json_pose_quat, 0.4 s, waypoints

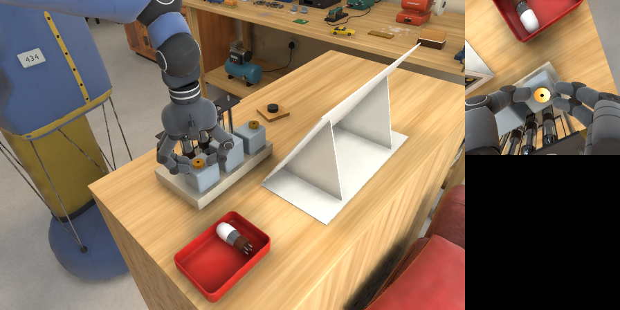R 808 -69 103, 0 0 -100, -70 -71 0, 36, tips 0 -30 158, 15 29 160, -15 29 160. Camera 1225 -464 593, -48 60 -63, 81 58 -7
{"arm": {"position": [0.808, -0.069, 0.103], "rotation": [0.000, 0.925, -0.381, 0.000], "gripper": 0.036, "thumb": [0.000, -0.030, 0.158], "index": [0.015, 0.029, 0.160], "middle": [-0.015, 0.029, 0.160]}}

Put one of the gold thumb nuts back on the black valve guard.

{"arm": {"gripper": 0.025, "thumb": [0.000, -0.024, 0.158], "index": [0.015, 0.024, 0.160], "middle": [-0.015, 0.024, 0.160]}}
